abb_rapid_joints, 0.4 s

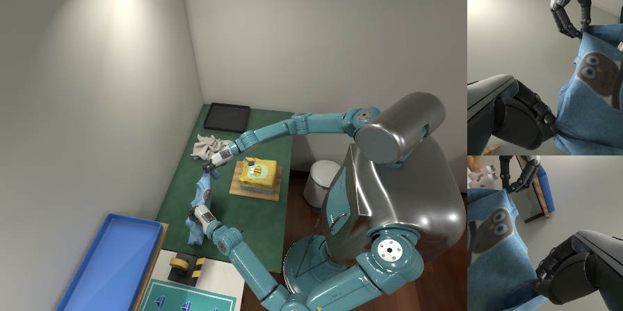R joints 54 31 -52 88 34 -31 -1, 653 -109 275, 62 10 -78, 53 68 51, 0, tips 16 42 123, 22 57 125, 4 55 125. L joints 55 33 -54 87 38 -29 -2, 653 122 275, 62 -10 -78, -53 68 -51, 0, tips 16 -43 122, 21 -56 125, 5 -50 123. Torso joints 387. Base. Camera 379 505 1195, 15 -60 -78, -98 -18 -5
T_ROB_R: MoveAbsJ [53.8,31.0,-52.2,87.5,34.4,-30.9,-1.4], vmax, fine, tool0;
T_ROB_R: g_MoveTo 0.0;
T_ROB_R: Set_thumb [16.3,42.2,122.8];
T_ROB_R: Set_index [21.8,57.0,125.1];
T_ROB_R: Set_middle [4.2,54.9,124.7];
T_ROB_L: MoveAbsJ [54.8,33.5,-53.8,87.3,37.8,-28.7,-2.4], vmax, fine, tool0;
T_ROB_L: g_MoveTo 0.0;
T_ROB_L: Set_thumb [15.6,-42.9,122.2];
T_ROB_L: Set_index [20.8,-55.6,125.2];
T_ROB_L: Set_middle [4.6,-50.3,122.7];
Set_torso [387.3];
Set_base [0.0,0.0,0.0];

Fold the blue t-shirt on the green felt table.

T_ROB_R: MoveAbsJ [49.3,34.9,-54.1,94.9,36.1,-34.0,-0.8], vmax, fine, tool0;
T_ROB_R: Set_thumb [17.0,56.6,116.8];
T_ROB_R: Set_index [20.5,45.4,120.8];
T_ROB_R: Set_middle [4.7,50.3,122.6];
T_ROB_L: MoveAbsJ [50.5,38.5,-55.8,94.8,40.2,-31.1,-2.4], vmax, fine, tool0;
T_ROB_L: Set_thumb [17.5,-56.1,116.5];
T_ROB_L: Set_index [20.0,-43.3,120.0];
T_ROB_L: Set_middle [4.6,-49.8,122.4];
